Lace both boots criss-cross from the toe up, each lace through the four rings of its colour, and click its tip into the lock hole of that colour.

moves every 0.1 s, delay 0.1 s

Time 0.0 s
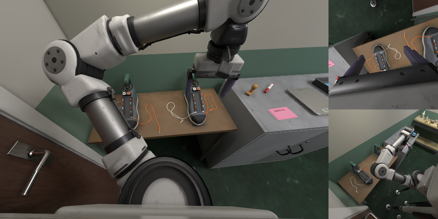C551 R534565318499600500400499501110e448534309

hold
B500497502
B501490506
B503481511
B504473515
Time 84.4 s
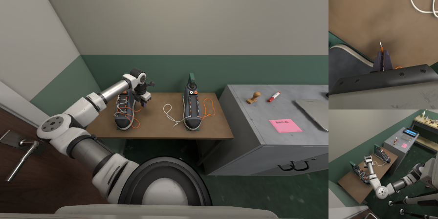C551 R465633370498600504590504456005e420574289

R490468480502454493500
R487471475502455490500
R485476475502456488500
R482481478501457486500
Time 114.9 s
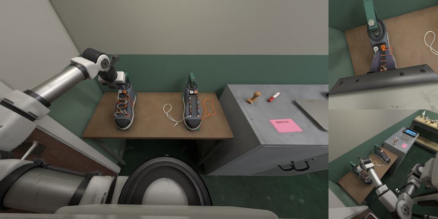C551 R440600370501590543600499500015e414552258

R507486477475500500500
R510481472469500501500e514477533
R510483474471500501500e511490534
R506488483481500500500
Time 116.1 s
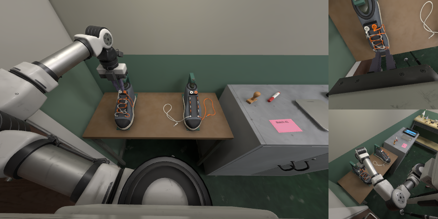C551 R444592358501600500600499500015e419544272

R501500500 B492480500
B490472500
B487466500
B486463500
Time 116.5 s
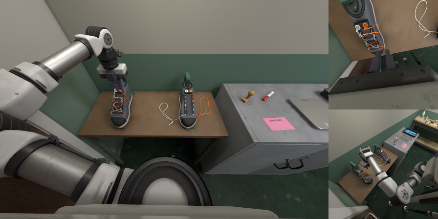C551 R444592358500600500600500500015e419544272

B485461500
B485460500
B486461500
B487465500
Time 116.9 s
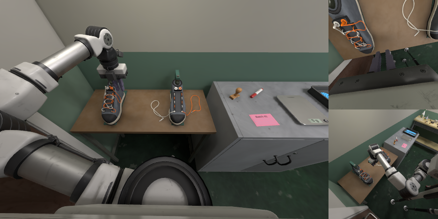C551 R444592358500600500600500500015e417544272

B489471500
B492478500
B495485500
hold
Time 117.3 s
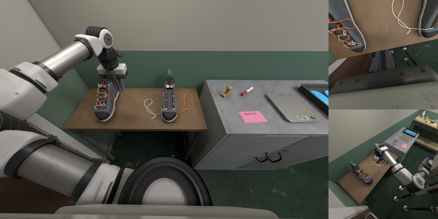C551 R444592358500600500600500500015e418544272

hold
hold
hold
hold
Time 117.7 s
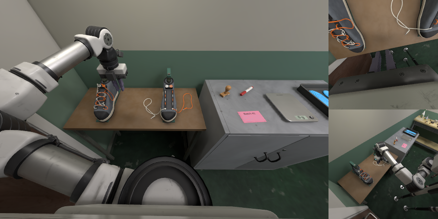C551 R444592358500600500600500500015e419544272

hold
R500500500
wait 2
R511502502500511500500
R523505505500523500500
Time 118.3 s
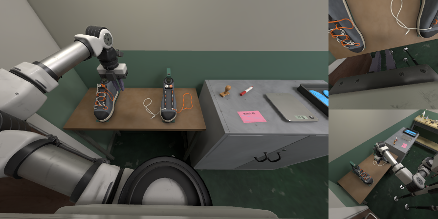C551 R444592358500600500600500499015e419544272

R536508508500534500500
R542509509500541500500
R546509510500545501500
R548510510500547501500
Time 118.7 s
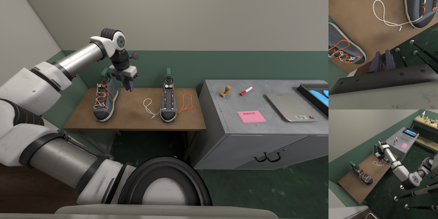C551 R459595361500600500587500451015e421548282

R549510510500547500500
R548510510500547500500
R548510510500547500500
R548510510500548500500
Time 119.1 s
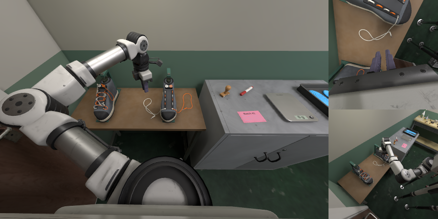C551 R479599365500600500537500407015e426553295

R548510510500548500500
R548510510500547500500
R548510510500547500500
R548510510500547500500
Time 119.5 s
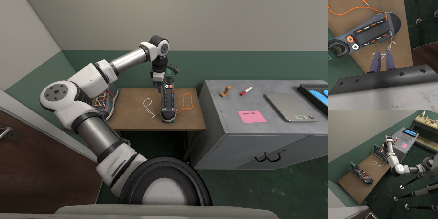C551 R501604370500600500462500407015e436558309

R548510510500547500500
R547510509500547500500
R542510509501548500500
R537512508501547500500
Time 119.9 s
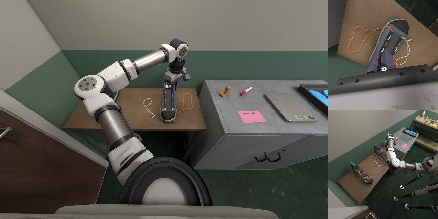C551 R518608373500600500417500444015e448562321

R534518507500544500500
R532524507500542500500
R529533506500543500500
R525539505500546501500
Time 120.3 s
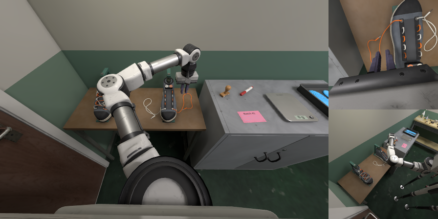C551 R532616377500600500400500504015e458568328

R520543504501547500500
R516544503501545500500
R513540502500534500500
R511533502500522500500e510521504
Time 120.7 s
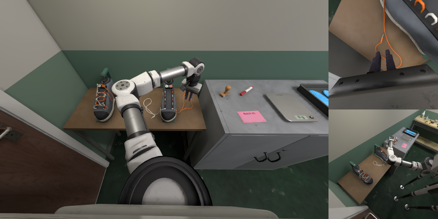C551 R541636378500600500425500567015e464577331

R506519502500511500500e504513501
R502508501
hold
hold
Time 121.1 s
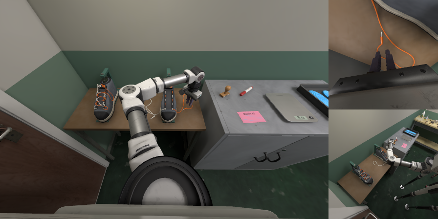C551 R543641379500600500432500574015e466581332

hold
R494506494501502500504
R489514489501503500500
R488518489500504500500
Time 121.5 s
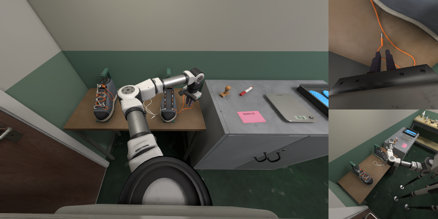C551 R540645376500600501434499575019e463582330

R491517492500504500500
R496514496500503500500
R498510499
hold
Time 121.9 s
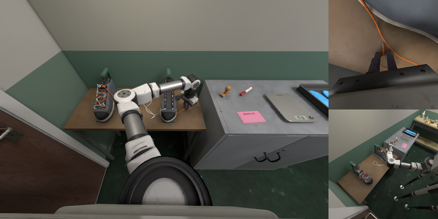C551 R538650375500600501437499578019e460584329

hold
R500501500500500500482
hold
hold
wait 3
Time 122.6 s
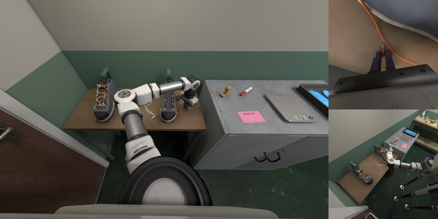C551 R538650374500600501437499578005e460585329

R500501500
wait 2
R503495490500493500500
R506490479500486500500
R510490464500484499500
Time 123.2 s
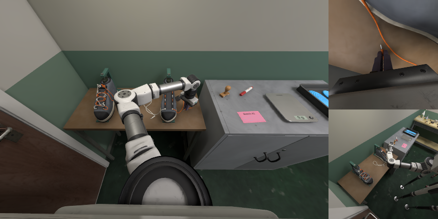C551 R539649372500600501432499573005e459584328

R512496454499485499500
R509501453499485500500e493506496
R504504458499486500500
R498506468499490500500
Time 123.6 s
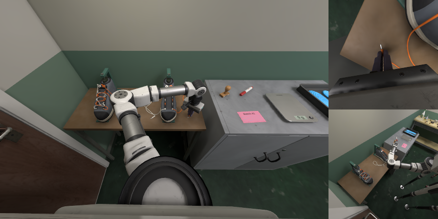C551 R543647352500600501416499555005e456585327

R493507478499494500500
R494505489500497500500
R497503495500499500510
hold
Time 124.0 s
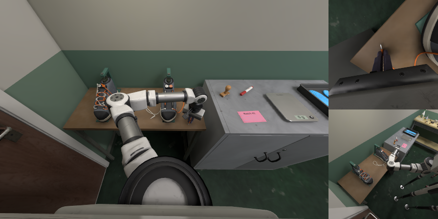C551 R541649346500600501413499550005e453586325

R500500500
hold
hold
R501500503
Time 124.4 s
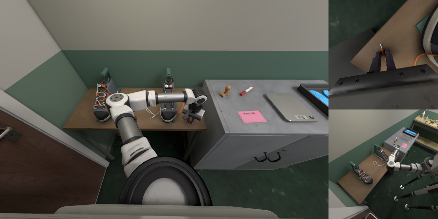C551 R541649346500600501413500550015e453586325

R503500505
R503500504
R501501502
R500502501
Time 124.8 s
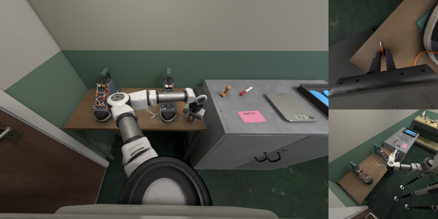C551 R541649348500600500413500550015e454586325

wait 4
R501501500500500500485
hold
hold
hold
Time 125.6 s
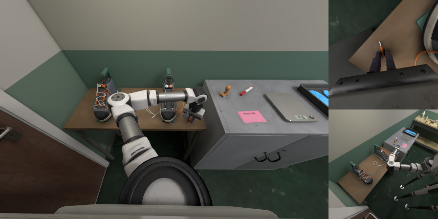C551 R542649348500600500413500550013e454586326

hold
hold
R499496500501493499500
R500488500503482499500
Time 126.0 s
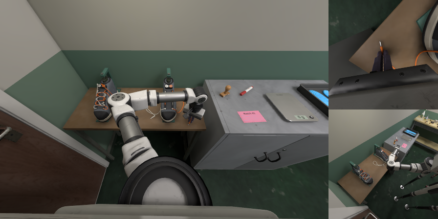C551 R542649348500600500413500549005e454586325

R500481500505470498500
R500480501506461498500e498496499
R499482500506457498500e498500499
R500482500506455497500
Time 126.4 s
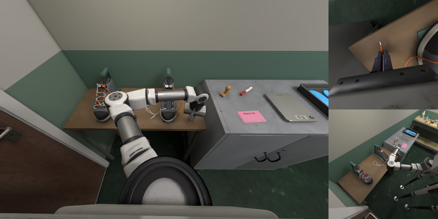C551 R542642348500600508400500506005e453584325

R500482500506454497500
R499482501506454497500
R498484501506454497500
R497484502506454496500
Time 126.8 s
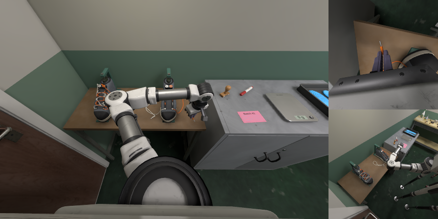C551 R541635348496599516417506445005e454582326

R496485502506454496500e503483503
R495486502505454496500e503478503
R493486503505454495500e503470501
R492487504504453494500e499478499
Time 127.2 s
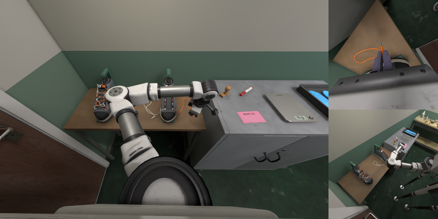C551 R539629349489597519476516404005e456574327

R491487505503453493500e498488498
R490488504503454493500e495487496
R489489505503454493500e493479494
R489490505503454492500e491485493
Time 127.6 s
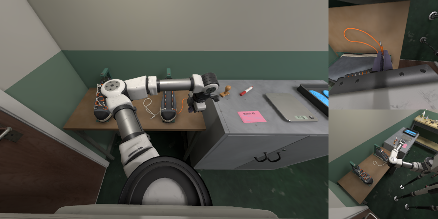C551 R535623351486598516541520411005e454566325

R488491505502454490500
R488493505501455490500
R488494505501455489500
R488496505501456488500
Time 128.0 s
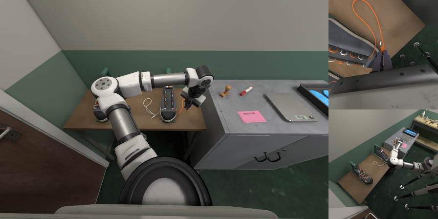C551 R531620353490599511585514449005e448566322

R488497505501456487500
R488498505501457486500
R487499505501458485500
R487500504501459484500
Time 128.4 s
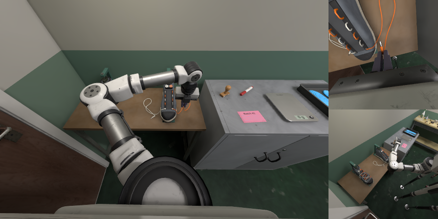C551 R526619355503599511600496509005e439570314

R487502504501459483500e475522476
R488503504501460482500
R488503504501461481500
R487503504501462481500
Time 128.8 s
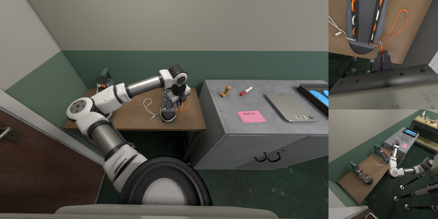C551 R520620356521596520569471566005e429580303

R487503505502465482500
R486504505502470485500
R488503504501479489500
R493502502500489494500
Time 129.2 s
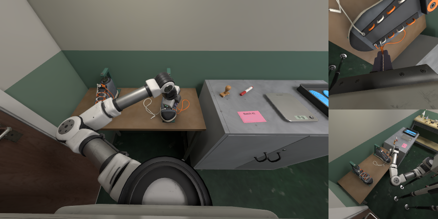C551 R515621358529590533531459586005e422589292

hold
hold
hold
R495505504500499500500
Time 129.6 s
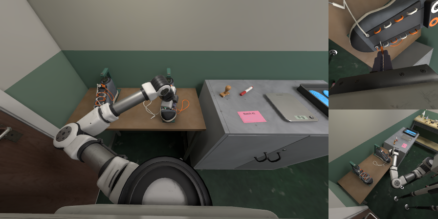C551 R514622359531589534525458587005e422590291

R490510507
R490509506500499500500
R493504504500499500500
R493501504500497499500
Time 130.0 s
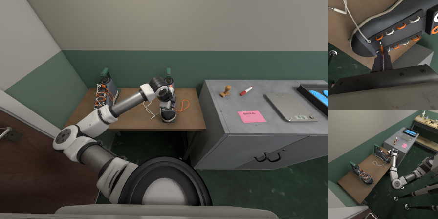C551 R511625361530589535523458588005e421592289

R490502505500493500500
R488503507502487504500
R489504507503481509500
R492504505502479512500
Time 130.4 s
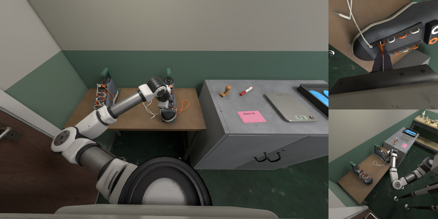C551 R507626363522589540513457589005e421590290

R496504504501481513510
R498502502500488509500
hold
R499500500
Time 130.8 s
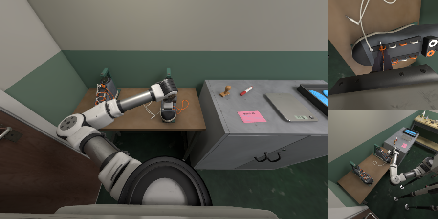C551 R505627364500590543499457590015e425585298

R500499500
R501493497
R501487493
R497488493
